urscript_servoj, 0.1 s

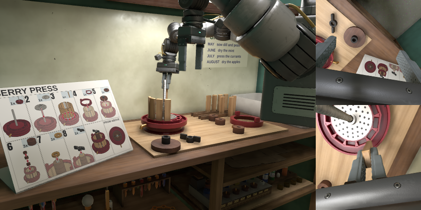R joints 112 17 -121 61 -67 40 -134, 657 -201 1008, -1 24 -97, 100 4 0, 11. L joints 133 24 -91 128 -76 40 -160, 363 134 1132, 0 0 -100, 0 100 0, 110. Torso joints 693. Base. Camera 14 876 1169, 53 -83 -20, -84 -54 2
servoj([1.9504, 0.2934, -2.1195, 1.0654, -1.1765, 0.7040, -2.3450]) # right
rq_move(229) # right
servoj([2.3188, 0.4115, -1.5921, 2.2408, -1.3242, 0.7043, -2.7984]) # left
rq_move(0) # left
set_torso([0.693])
set_base([0.000, 0.000, 0.0000])

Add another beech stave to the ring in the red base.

servoj([1.9247, 0.1389, -2.1756, 0.9105, -1.1467, 0.8004, -2.4053]) # right
rq_move(255) # right
set_base([0.000, 0.000, -0.0003])
